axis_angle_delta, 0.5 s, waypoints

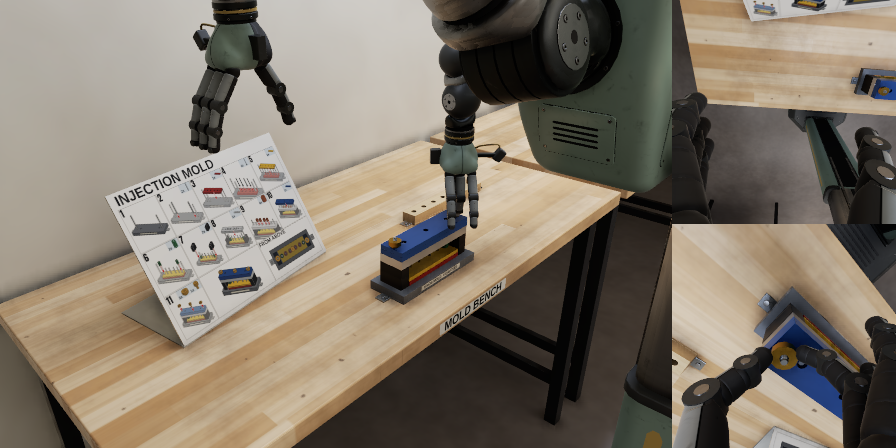R 405 -135 127, -1 0 -100, -73 68 1, 20, tips 0 -19 145, 23 77 146, 0 18 146, -23 79 145. L 438 350 413, 0 0 -100, 0 -100 0, 126, tips 0 76 145, 23 -74 147, 0 -74 147, -23 -74 147. Base. Camera -247 810 655, 66 -60 -45, -69 -73 -4

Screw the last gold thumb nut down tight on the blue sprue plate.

right position: -0.1 0.2 0.0; rotation: 0.00 0.00 -1.00 49.9; gripper: 0.4; thumb: 0.0 1.5 -0.5; index: 0.0 0.1 -0.1; middle: 0.0 -2.3 -0.9; ring: 0.0 -0.1 0.0
left position: 0.0 -0.1 0.0; rotation: 0.73 -0.68 -0.01 0.1
base: 0.0 0.0 0.0
